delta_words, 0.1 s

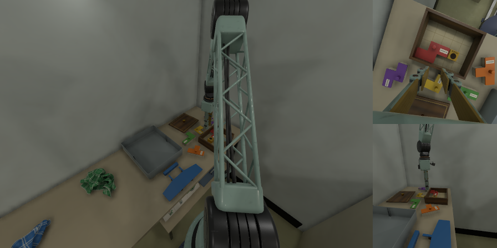R 177 774 907, 3 100 -1, -51 1 -86, 41. Base. Camera 1662, 0 64 76, 100 0 0

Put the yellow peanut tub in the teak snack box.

R left 50 down 6 away 19 tipaway 1 ccw 18 tipleft 1 B500500500
